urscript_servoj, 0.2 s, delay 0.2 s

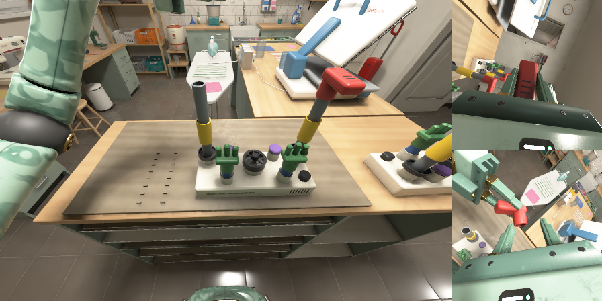R joints 130 20 -61 82 -142 116 133, 547 -62 503, 74 27 -61, 66 -43 61, 53. L joints 92 19 -35 85 -108 69 -115, 582 -6 449, 34 -93 -11, 14 -7 99, 36. Torso joints 293. Base. Camera 165 -3 429, 69 -2 -72, -3 -100 0
servoj([2.2638, 0.3508, -1.0713, 1.4242, -2.4745, 2.0206, 2.3192]) # right
rq_move(132) # right
servoj([1.5982, 0.3307, -0.6167, 1.4876, -1.8816, 1.1978, -1.9990]) # left
rq_move(171) # left
set_torso([0.293])
set_base([0.000, 0.000, 0.0000])

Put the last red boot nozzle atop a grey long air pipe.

servoj([2.2831, 0.3359, -1.0735, 1.3838, -2.4708, 2.0178, 2.2990]) # right
servoj([1.8044, 0.4733, -0.8547, 1.6832, -2.0548, 1.4063, -1.9924]) # left
rq_move(185) # left
